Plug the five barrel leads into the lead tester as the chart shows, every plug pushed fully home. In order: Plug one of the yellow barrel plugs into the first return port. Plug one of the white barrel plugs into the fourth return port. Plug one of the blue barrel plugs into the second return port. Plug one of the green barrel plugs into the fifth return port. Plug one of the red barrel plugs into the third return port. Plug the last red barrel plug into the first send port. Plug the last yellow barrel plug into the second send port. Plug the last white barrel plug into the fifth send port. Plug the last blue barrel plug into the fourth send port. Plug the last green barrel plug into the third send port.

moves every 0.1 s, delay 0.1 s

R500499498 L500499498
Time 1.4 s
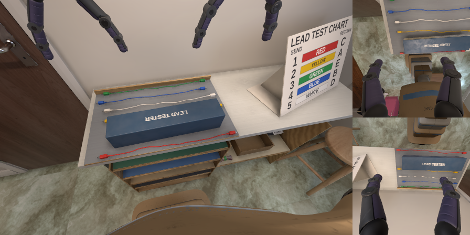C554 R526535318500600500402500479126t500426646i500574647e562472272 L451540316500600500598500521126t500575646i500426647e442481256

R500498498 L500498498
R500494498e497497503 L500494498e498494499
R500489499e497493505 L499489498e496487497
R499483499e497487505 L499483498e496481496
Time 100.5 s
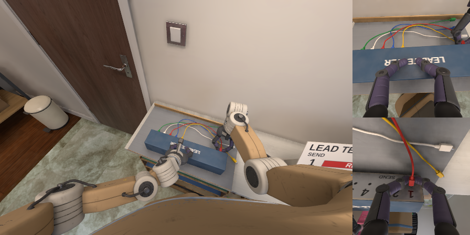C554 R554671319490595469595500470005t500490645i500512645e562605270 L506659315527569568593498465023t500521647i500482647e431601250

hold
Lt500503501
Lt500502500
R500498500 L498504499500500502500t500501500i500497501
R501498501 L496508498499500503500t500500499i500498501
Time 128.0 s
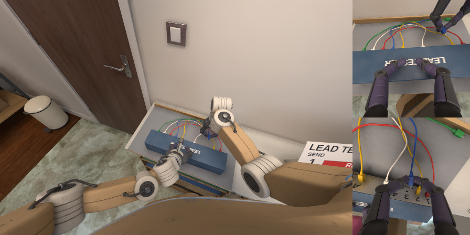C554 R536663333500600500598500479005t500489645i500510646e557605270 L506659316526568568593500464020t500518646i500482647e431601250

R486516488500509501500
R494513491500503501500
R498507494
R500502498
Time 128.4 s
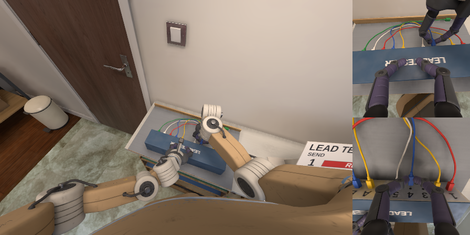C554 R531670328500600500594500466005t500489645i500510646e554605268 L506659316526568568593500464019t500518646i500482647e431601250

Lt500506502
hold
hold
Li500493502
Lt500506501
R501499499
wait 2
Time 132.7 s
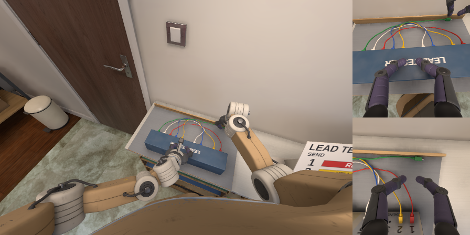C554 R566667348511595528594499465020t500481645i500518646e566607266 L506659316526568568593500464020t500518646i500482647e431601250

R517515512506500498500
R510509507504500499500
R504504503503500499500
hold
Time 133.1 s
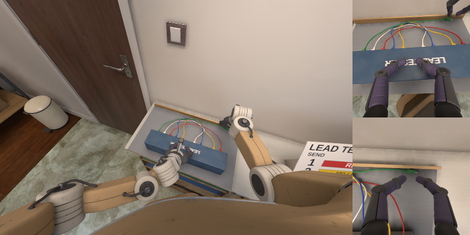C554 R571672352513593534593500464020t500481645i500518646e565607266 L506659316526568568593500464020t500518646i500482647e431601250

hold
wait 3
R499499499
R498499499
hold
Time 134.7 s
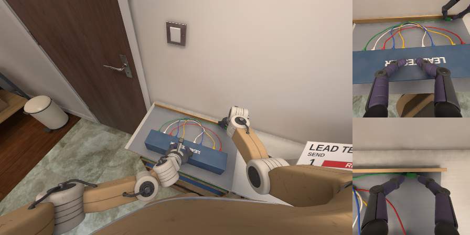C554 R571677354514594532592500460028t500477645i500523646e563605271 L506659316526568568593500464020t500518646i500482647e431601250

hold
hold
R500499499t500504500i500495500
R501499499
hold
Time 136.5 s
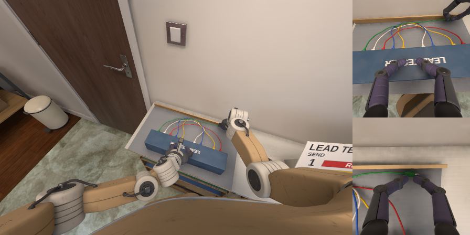C554 R570678351514594532592500460008t500486645i500511644e563607267 L506659316526568568593500464020t500518646i500482647e431601250

R492499484
R492499484
R493499487
R494500489
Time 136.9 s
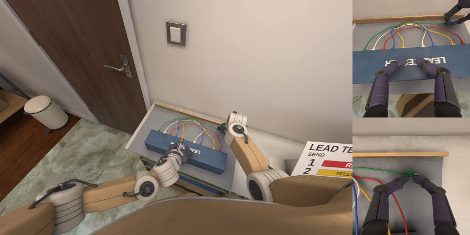C554 R567678345514594532592500460008t500486645i500511644e563609261 L506659316526568568593500464020t500518646i500482647e431601250

R496499493
Lt500507501
hold
hold
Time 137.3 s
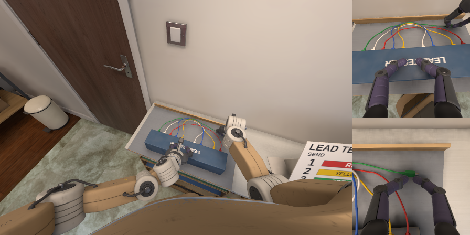C554 R566678343514594532592500460008t500486645i500511644e562609260 L506659316526568568593500464021t500519645i500482646e431601250

Lt500506502
Lt500505502
R501499500
hold
Lt500504502
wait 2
R500498499t500503499i500495498 Lt500504502
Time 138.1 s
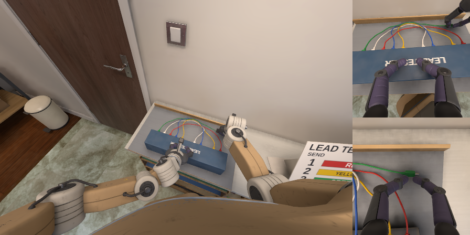C554 R567678343514594532592500460008t500486645i500511644e562609260 L506659316526568568593500464020t500519646i500482646e431601250

R500495499t500499500i500501500
R500489500499496500500t500495501i500507502
R500484501498491500500t500493501i500510502 Lt500504502
R500485503495480499500
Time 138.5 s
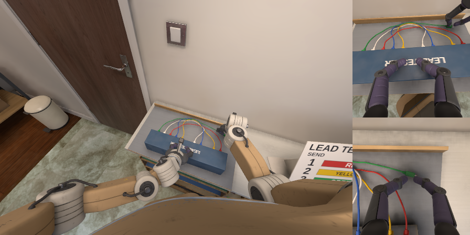C554 R567674343512594531594499465017t500482645i500516646e564609260 L506659316526568568593500464020t500518646i500481647e431601250

R501490505492470497500
R501494507491463497500
R501497506490461497500
R500497506490459497500
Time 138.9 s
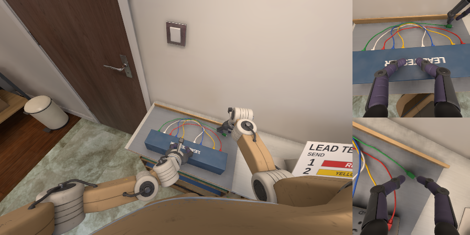C554 R567672346504597523599493513025t500479646i500520646e566608265 L506659316526568568593500464020t500518646i500481647e431601250

R500498506490459497500 Lt500505502i500496502
R500499504490460497500
R500500502490461497500
R500500500491465498500
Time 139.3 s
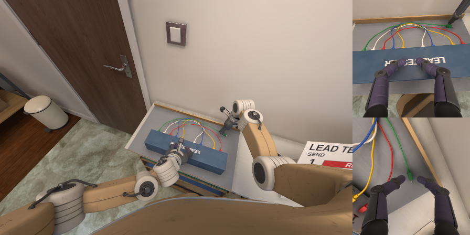C554 R566672347499600510575494566025t500479646i500521646e568604274 L506659316526568568593500464020t500518646i500481647e431601250

R500499500492469498500
R499499500494478499500
R500499500496486499500 Li500497502
hold
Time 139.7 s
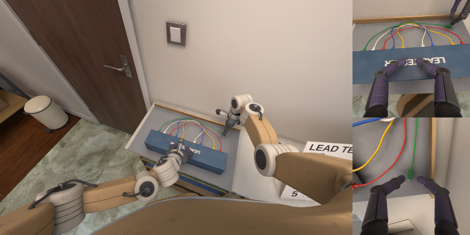C554 R567672347500600500548500588025t500479646i500521646e570600281 L506659316526568568593500464020t500518646i500481647e431601250

R500499499500498500500
hold
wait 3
R499499499
hold
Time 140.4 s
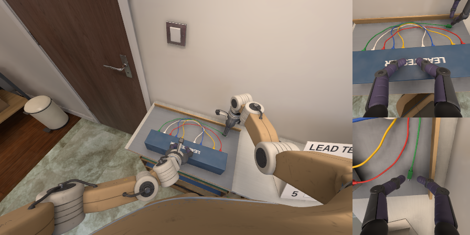C554 R566672347500600500547500589025t500479646i500521646e570600281 L506659316526568568593500464020t500518646i500482647e431601250

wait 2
R499504498500507500500 Li500497501
R498510498500514500500
R498513498500514500500
R499513498500509500500 Li500498501
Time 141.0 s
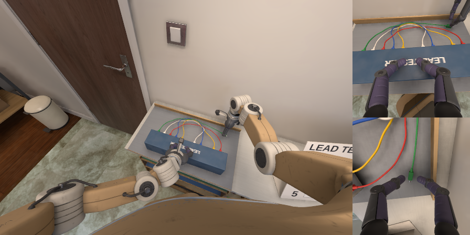C554 R566675347500600500557500582025t500479646i500521646e569600282 L506659316526568568593500464020t500518646i500481647e431601250

R499511499500505500500
R500506499
R500502499
hold
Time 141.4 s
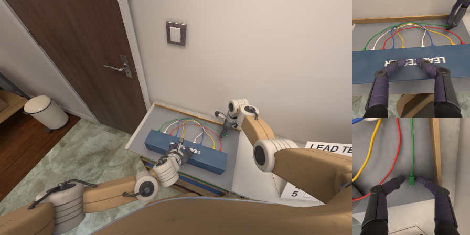C554 R566679347500600500562500578024t500479646i500520646e569599283 L506659316526568568593500464020t500518646i500481647e431601250

Lt500505501
Rt500502499i500497499
Rt500507498i500490497
Rt500515494i500478491 Li500498502
R499500499t500522490i500469484 Lt500504502
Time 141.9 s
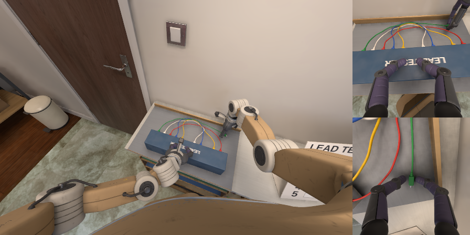C554 R566680347500600500562500578009t500486643i500511643e569599283 L506659316526569568593500464020t500519646i500482646e431601250

Rt500521490i500472484
Ri500473485
hold
Rt500520490
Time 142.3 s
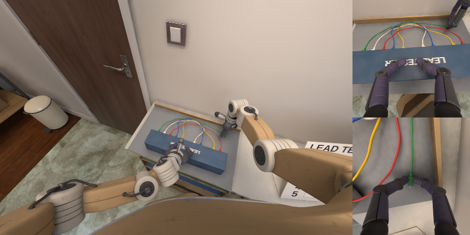C554 R566680347500600500562500578005t500488643i500510643e569599283 L506659316526568568593500464020t500519646i500482647e431601250

Ri500472484 Li500498501
R500497499 Lt500503501
R500486499
R499474498500501500500
R495468496500509500500 Lt500503502
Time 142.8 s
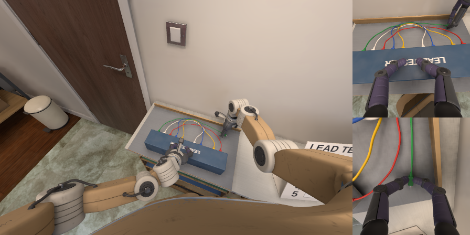C554 R566677347500600500562500578005t500488643i500510643e569600281 L506659316526569568593500464020t500518646i500482647e431601250

R490468492500517500500
R484474489500526500500
R481480486499532500500
R478486484499536500500 Li500499501
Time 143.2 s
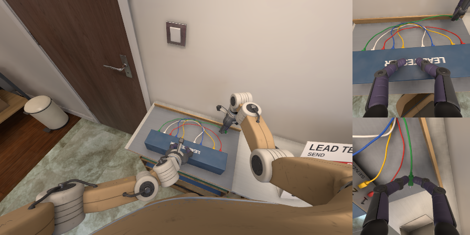C554 R561665344499600501581500559005t500488643i500510643e565604275 L506659316526568568593500464020t500518646i500481647e431601250

R476490484499536499500
R473495482499536499500 Li500500501
R471499480500535500500
R470501479500534500500 Lt500504501
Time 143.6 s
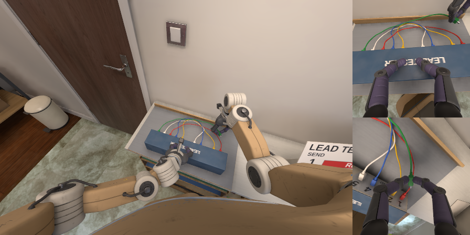C554 R551662337500600500599500511005t500488643i500510643e563606269 L506659316526568568593500464020t500518646i500481647e431601250

R472503479500533500500
R478509481500525500500
R483516482499516500500
R490516486499507500500
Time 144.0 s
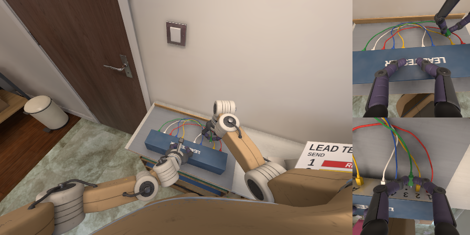C554 R541665328500600500596500471005t500488643i500510643e561607265 L506659316526568568593500464020t500519646i500482647e431601250

R495512490
R499506495
hold
hold
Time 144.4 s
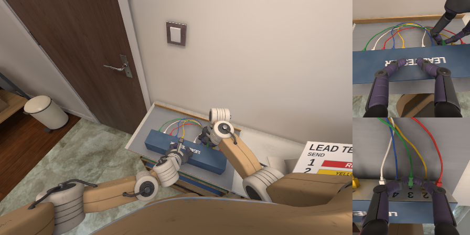C554 R539670325500600499594500467005t500488643i500510643e560608263 L506659316526568568593500464020t500519646i500482647e431601250

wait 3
R501499500
hold
Lt500502502
hold
hold
R499499499
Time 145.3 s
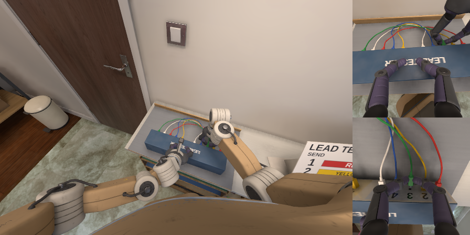C554 R539670325500600499594500467005t500488643i500510643e560608263 L506659316526568568593500464020t500518646i500481647e431601250

R498499497 Lt500503501
R497500494
R497500492
Lt500503501
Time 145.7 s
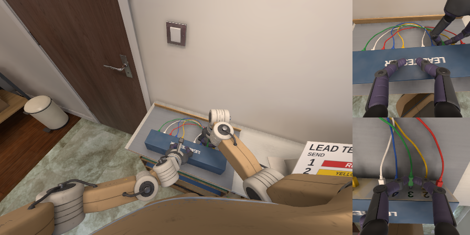C554 R538670324500600500594500467005t500488643i500510643e560608262 L506659316526568568593500464020t500518646i500482647e431601250

hold
hold
R498499495
R498500493
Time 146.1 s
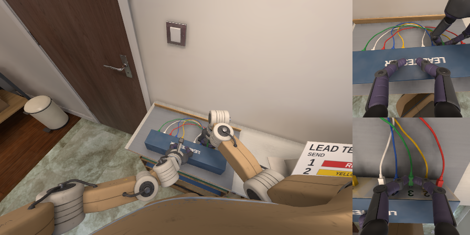C554 R538670323500600500594500467005t500488643i500510643e561608261 L506659316526569568593500464020t500518646i500482647e431601250

R497501491 Li500500501
R497501490 Li500501500
Li500501500
R497501491499500500500 Li500501500
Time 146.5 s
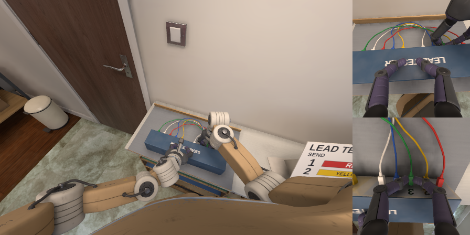C554 R538670322500600501594500467005t500488643i500510643e561609259 L506659315526569568593500464020t500518646i500481647e431601250

R497501492
Li500501500
hold
Rt500517492i500475487
R499500497t500507497i500489495 Lt500504501
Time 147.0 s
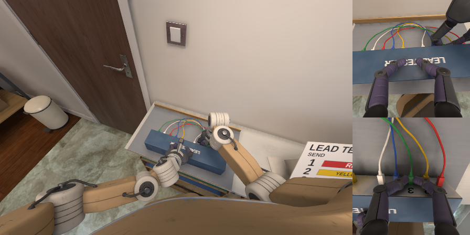C554 R538670321500600501594500467005t500488643i500510643e561609259 L506659315526569568593500464020t500518646i500481646e431601250

R499499498t500499500i500501500
R499498499t500499500
hold
R500498499 Li500501501
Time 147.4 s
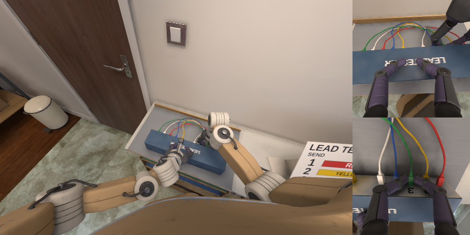C554 R538670322500600500594500467010t500486644i500512644e561609260 L506659316526568568593500464020t500519645i500482646e431601250

hold
Lt500503502
Rt500501499
Rt500500499i500500499 Li500501501
hold
R500498499t500500499
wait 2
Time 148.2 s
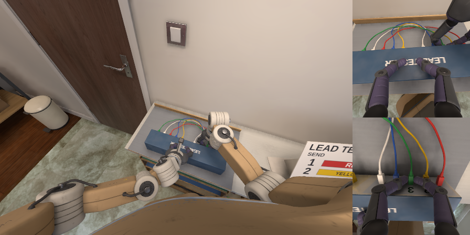C554 R538670322500600500594500467011t500485643i500513643e561609260 L506659316526568568593500464020t500519646i500482647e431601250

Rt500500501 Lt500502501
Ri500500501
R500498500 Lt500504501i500499500
R501490502 L497499498t500505501i500498500
R503480506501500500500 L495487498498499502500
R507469507504497500500t500498501i500503501 L484477500497495501500i500498500
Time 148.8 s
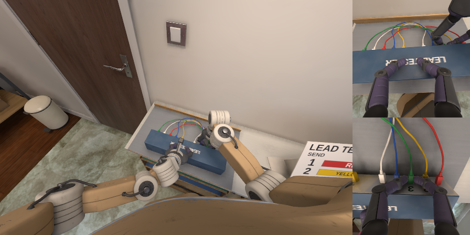C554 R538666322500600500594500467011t500485644i500513644e563609261 L505657315525570567593500464025t500522647i500481647e430601250

R512462506508492499500t500496502i500505502 L471473501496491501500t500499500
R518461501514487498500t500495502i500506502 L458478502494488501500t500498499e476499499
R522464496519483497500 L452482503493486501500t500498499
R523468494520481497500i500503501 L448484504493485502500
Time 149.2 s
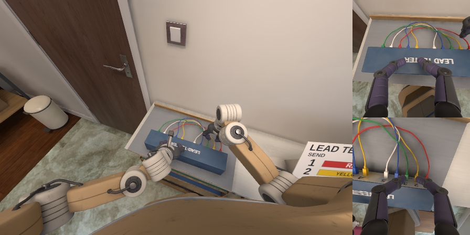C554 R545651324501598519599502483021t500480646i500518646e576609257 L490648316515575564598499479025t500521646i500480647e421601249

R520472494518482497500t500499500i500502501 L448485504493485502500t500499500
R515479496513487497500t500499500 L452487504494486502500
R509486498509492498500i500501500 L456489504494487502500
R505492499505496499500 L467491503496490501500
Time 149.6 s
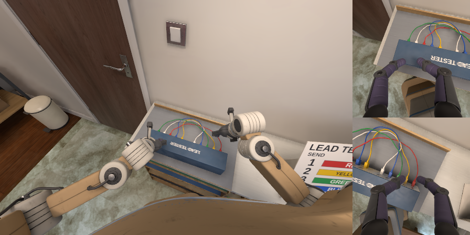C554 R551642324498593538600501503024t500479646i500520647e586608248 L470643318501581559600500498024t500520646i500480647e415602244

L478494502497493501500
L489496500
hold
L499499499
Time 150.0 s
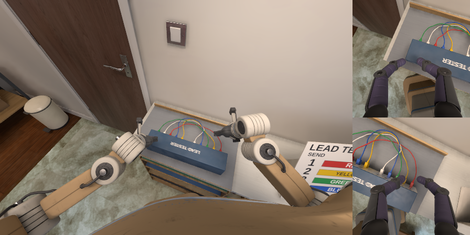C554 R552642324498592539600500504024t500479646i500520646e587608247 L464642318497583556600500504024t500520646i500480647e414603242

hold
hold
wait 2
R499499498
hold
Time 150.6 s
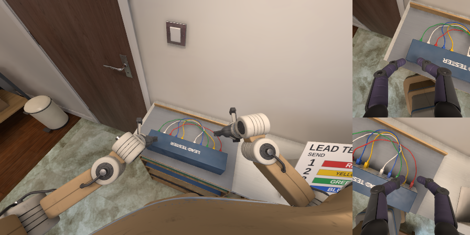C554 R552642323498592539600500504024t500479646i500520646e587608247 L464642318497583556600501504024t500520646i500480647e414603243

hold
hold
hold
hold
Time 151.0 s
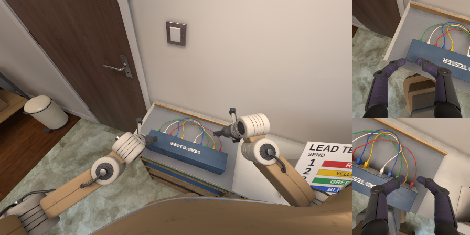C554 R552642323498592539600500504024t500479646i500520646e587608247 L464642318497583556600501504024t500520646i500480647e414603243

hold
hold
hold
hold
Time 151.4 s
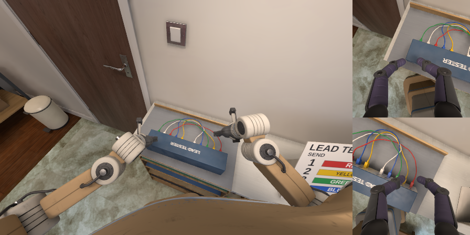C554 R552642323498592539600500504024t500479646i500520646e587608247 L464642318497583556600501504024t500520646i500480647e414603243

done
